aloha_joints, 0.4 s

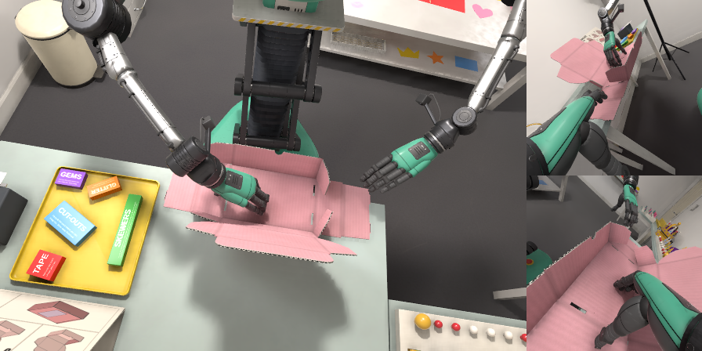R joints 53 42 -71 86 91 -52 -56, 465 -91 776, 1 1 -100, 10 100 1, 93, tips 15 -10 124, 20 99 126, 4 99 124, -13 105 121, -28 103 103. L joints -2 79 -30 106 128 -27 -82, 377 284 785, 13 -18 -98, -51 83 -22, 96, tips 15 37 107, 21 -130 106, 4 -130 108, -12 -130 105, -31 -125 83. Torso joints 283. Base. Camera 756 -100 1524, -43 8 -90, -3 99 10
[-0.031, 1.384, -0.528, 1.854, 2.228, -0.480, -1.424, 1.00, 0.015, 0.037, 0.107, 0.021, -0.130, 0.106, 0.004, -0.130, 0.108, -0.012, -0.130, 0.105, -0.031, -0.125, 0.083, 0.928, 0.728, -1.246, 1.504, 1.593, -0.903, -0.976, 0.97, 0.015, -0.010, 0.124, 0.020, 0.099, 0.126, 0.004, 0.099, 0.124, -0.013, 0.105, 0.121, -0.028, 0.103, 0.103, 0.283, 0.000, 0.000, 0.000]

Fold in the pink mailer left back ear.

[-0.638, 1.495, -0.079, 1.907, 2.832, -0.375, -1.965, 1.00, 0.015, 0.037, 0.106, 0.021, -0.130, 0.107, 0.004, -0.131, 0.108, -0.012, -0.131, 0.105, -0.031, -0.126, 0.083, 0.932, 0.716, -1.257, 1.489, 1.580, -0.911, -0.969, 1.00, 0.015, -0.010, 0.124, 0.021, 0.103, 0.124, 0.004, 0.105, 0.125, -0.013, 0.106, 0.122, -0.028, 0.104, 0.103, 0.283, 0.000, 0.000, 0.000]
